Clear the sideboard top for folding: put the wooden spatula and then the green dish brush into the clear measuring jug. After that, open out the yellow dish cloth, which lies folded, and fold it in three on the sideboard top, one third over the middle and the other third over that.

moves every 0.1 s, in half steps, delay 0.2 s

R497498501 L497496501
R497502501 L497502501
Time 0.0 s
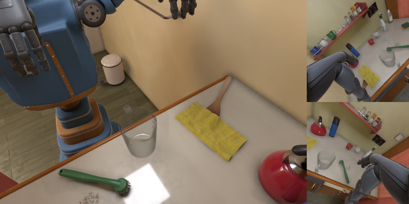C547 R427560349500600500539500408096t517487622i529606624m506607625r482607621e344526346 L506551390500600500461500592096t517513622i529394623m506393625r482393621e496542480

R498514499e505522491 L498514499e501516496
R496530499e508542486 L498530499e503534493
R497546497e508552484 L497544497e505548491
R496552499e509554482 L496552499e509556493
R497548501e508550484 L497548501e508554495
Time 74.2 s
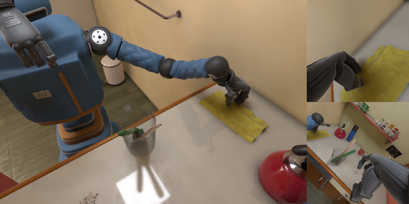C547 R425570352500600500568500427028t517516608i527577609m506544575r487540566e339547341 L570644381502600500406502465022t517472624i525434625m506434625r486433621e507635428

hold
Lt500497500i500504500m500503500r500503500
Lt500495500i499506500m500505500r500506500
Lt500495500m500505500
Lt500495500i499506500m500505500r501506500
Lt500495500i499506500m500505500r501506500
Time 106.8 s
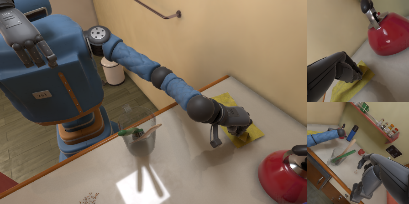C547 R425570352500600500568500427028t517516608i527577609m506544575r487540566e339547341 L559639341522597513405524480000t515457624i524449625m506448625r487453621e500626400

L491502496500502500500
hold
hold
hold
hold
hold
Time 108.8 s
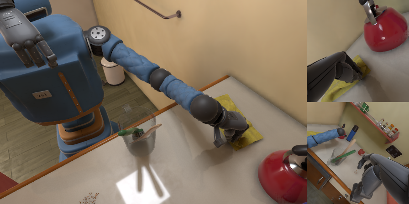C547 R425570352500600500568500427028t517516608i527577609m506544575r487540566e339547341 L557643340506600502404506472000t515457624i524449625m506448625r487453621e498625398

hold
hold
hold
L493496502t503487495i499507497m500503498r500497501
L491496501t502499498i500495501m500496499r499491501
L491496501t501512499i501488500m500488499r499485500
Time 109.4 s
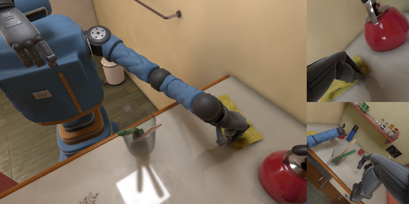C547 R425570352500600500568500427028t517516608i527577609m506544575r487540566e339547341 L557643340505600501405505471000t515457624i524449625m506448625r487452621e498625398

L489496500t501515500i501486500m500490501
L490496498t501513500i501490499m500490501r499491500
L492496499i501493499m500495500r499494500
L491494501
L489492500i500498500
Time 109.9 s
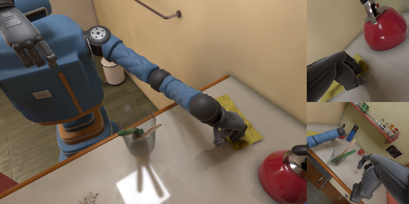C547 R425570352500600500568500427028t517516608i527577609m506544575r487540566e339547341 L555643339505600501405505471020t517472624i525436625m506435625r486436621e498626398

L494480500
L499468504
L513462522499500502500
L528464540499500504500
L540468553498500506500e524476528
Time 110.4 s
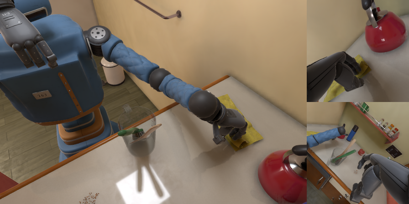C547 R425570352500600500568500427028t517516608i527577609m506544575r487540566e339547341 L555637341505600501404505471022t517472623i525434625m506434624r486434621e499623398

L545476557498500506500
L539482551499500504500
L525488535
L512492519499500502500
hold
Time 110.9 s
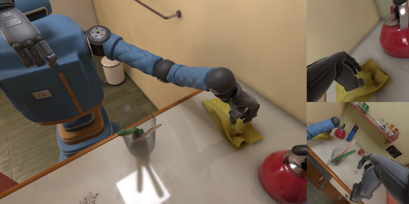C547 R425570352500600500568500427028t517516608i527577609m506544575r487540566e339547341 L566632353501600500404501471022t517472623i525434625m506434624r486434621e504619406

hold
hold
L504500491499500502500
L510508480499498504500
L515520471497498507500
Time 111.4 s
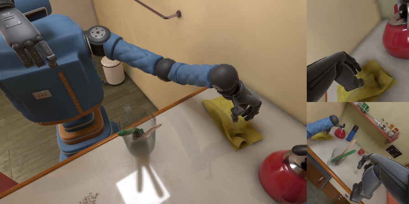C547 R425570352500600500568500427028t517516608i527577609m506544575r487540566e339547341 L567633353499600500404499471022t517472623i525434625m506434624r486434621e504618405

L519532471497498507500
L511536483499498504500
L500534496
L497530501
L497520503
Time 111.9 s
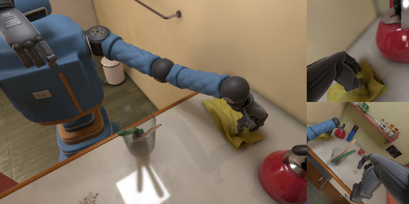C547 R425570352500600500568500427028t517516608i527577609m506544575r487540566e339547341 L571641347494600498405494469022t517472623i525434625m506434624r486434621e501615399

L497508503
hold
hold
L489500500t500503500i500497500m500497500r500497500
L484500498501500498500t500509500i501490500m500491500r499492500
L485500499501500496500t500514500i502483500m500486500r499488500
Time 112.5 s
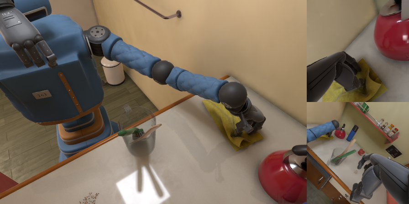C547 R425570352500600500568500427028t517516608i527577609m506544575r487540566e339547341 L571644347495600498405494469022t517472623i525434625m506434624r486434621e501617399

L487500500t500517500i502477499m500483500r499484500
L489500500t500518500i503473498m500479500r499484500
L491500501501500498500t500518500i503471496m500475499r498483500
L491500501t500518499i502480497m500472497r499486500
L491500501t500517498i500495501m500472496r498483500
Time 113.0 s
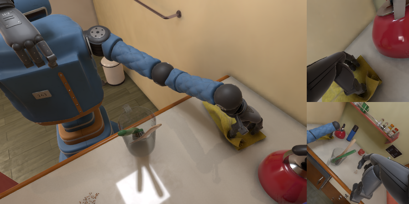C547 R425570352500600500568500427028t517516608i527577609m506544575r487540566e339547341 L568644346497600499405497469069t517494624i528404623m506412624r484413621e501620400

L489498500i500503502m500479496
L489496500500500500500t500505499i500503502m500491499
L489496500501500498500i500502501m500508503
L491498501m500514504
L491498501
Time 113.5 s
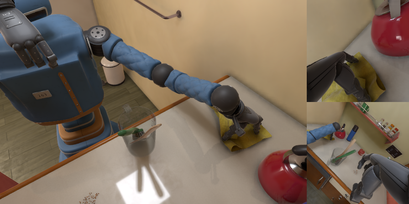C547 R425570352500600500568500427028t517516608i527577609m506544575r487540566e339547341 L567644346498600499405498469096t517513622i529395624m506379621r482393621e501621400

L489496500i500499500m500506502
L489498500500500500500m500505501
L492498499
L492498499500500500500i500499500m500504501
L490498498m500504501
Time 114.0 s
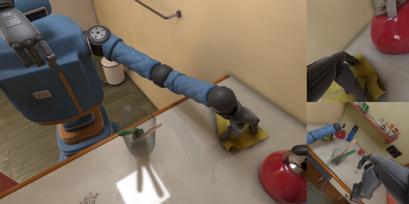C547 R425570352500600500568500427028t517516608i527577609m506544575r487540566e339547341 L565644345499600500405499469096t517513622i529395624m506391624r482393621e501622401

L489498500500500500500
L491500501m500503501
L491500501
L490500498m500502501
L490500498
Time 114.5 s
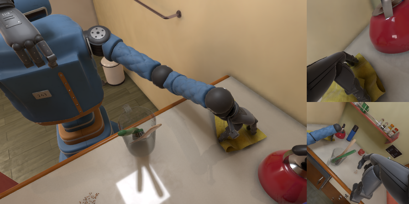C547 R425570352500600500568500427028t517516608i527577609m506544575r487540566e339547341 L564644345500600500405500469096t517513622i529394623m506393625r482393621e500623401

L491500501500500500500
L491500501
L491500501
L490500498
L492500499
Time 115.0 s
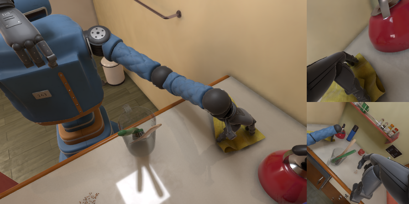C547 R425570352500600500568500427028t517516608i527577609m506544575r487540566e339547341 L562644344501600500405501469096t517513622i529394623m506393625r482393621e500624401

hold
hold
hold
L496486500t500495502i499510502m500506500r500505500
L495472502t500489502i499515501m500512500r501511500
L497456507t500488502i499514501m500511500r501511500
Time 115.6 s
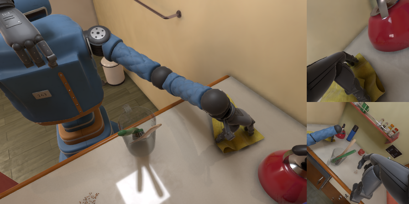C547 R425570352500600500568500427028t517516608i527577609m506544575r487540566e339547341 L561644344501600500405501469096t517513622i529394624m506393625r482393621e500624400

L501450513500502500500t500488501i499510500m500511500r501511500
L505460526500504500500i499511500m500512500r501511500
L509478540500506500500i499510500m500512500r501511500
L512488547500508500500t500496499i499510500m500512500r501511500e522508544
L512492547500510500500t500493499i499512500m500512500r501512500
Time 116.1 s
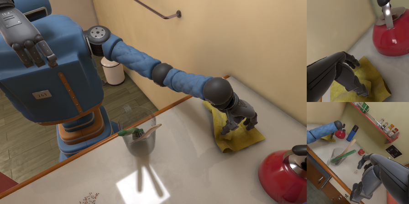C547 R424570352500600500568500427028t517516608i527577609m506544575r487540566e339547341 L562635348500600500404500471066t517497625i527416625m506413625r484412621e503621403

L510494547500510500500t500491500i499512500m500512500r501512500
L510494547500508500500t500491500i499506500m500511500r501512500
L510494547500508500500t500490500i500504500m500506500r501506500
L510494547500508500500t500490500m500503500r500504500
L509496540500508500500t500489500
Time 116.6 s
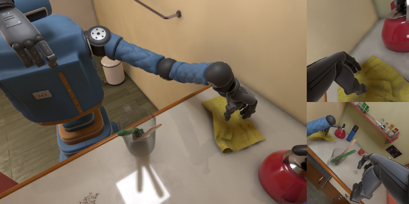C547 R425570352500600500568500427028t517516608i527577609m506544575r487540566e339547341 L566634360500600500402500479039t517486624i526431625m506431625r485430621e508624416

L508496531t501487497i499508497m500505498
L504496518500502500500t500498500i500500499m500501500
Lt500499500i500498500
hold
Lm500499500
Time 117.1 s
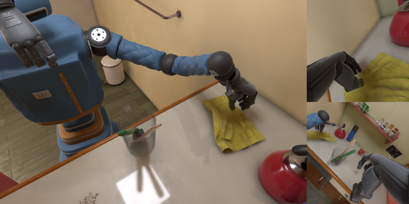C547 R425570352500600500568500427028t517516608i527577609m506544575r487540566e339547341 L569634368500600500401500484022t517473623i525435624m506434624r486432621e509625423

L496496500500502500500t500498500i500501500m500501500r500502500
L493498497500506500500t500497499i500501500m500502499
L489504494499512502500t500490498i500505499m500504499
L485514490498520506500t500499500i500500501m500501500
L482524487498524506500t500494499i500503500m500502500
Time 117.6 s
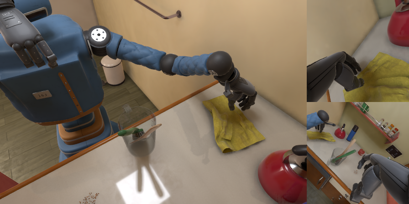C547 R425570352500600500568500427028t517516608i527577609m506544575r487540566e339547341 L568635367499600500401499489018t517470623i525435624m506435624r486434621e509626423

L486532491499516504500t500504501i500499500m500499500
L494534500m500499500
L497528501500500500500i500499500
L497520501
hold
